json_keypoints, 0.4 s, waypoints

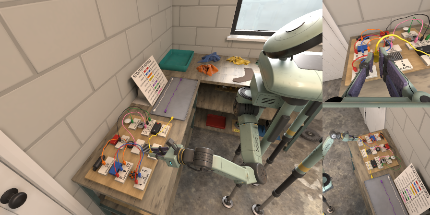R 638 440 184, 89 -12 -44, -18 -98 -10, 12. Base. Camera 439 808 812, 28 -71 -64, -94 -33 -5
{"arm": {"points": [531.1, 453.9, 236.6, 641.1, 455.8, 186.0, 635.4, 424.2, 182.6]}, "base": [0.0, 0.0, 0.000]}

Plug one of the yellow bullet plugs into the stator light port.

{"arm": {"points": [550.0, 471.6, 143.5, 663.6, 478.1, 103.1, 661.8, 450.9, 102.8]}, "base": [0.0, 0.1, 0.000]}
